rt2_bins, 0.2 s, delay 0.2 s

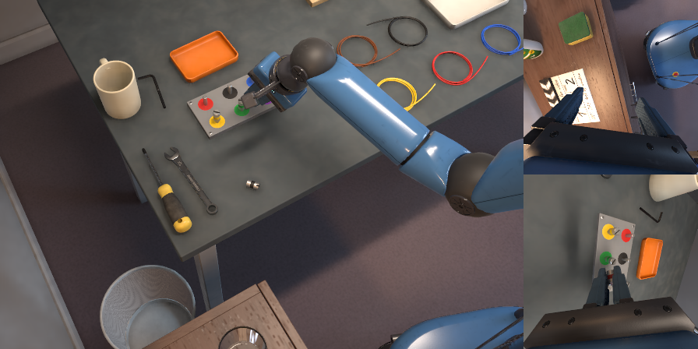R 181 -785 74, 10 -51 -85, 16 -84 52, 13. L 451 -77 150, 14 -17 -97, -80 56 -22, 94. Camera 624 -273 989, -32 -35 -88, -76 65 2

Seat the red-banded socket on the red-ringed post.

0 134 121 130 124 149 147 255 128 128 128 128 128 128 0
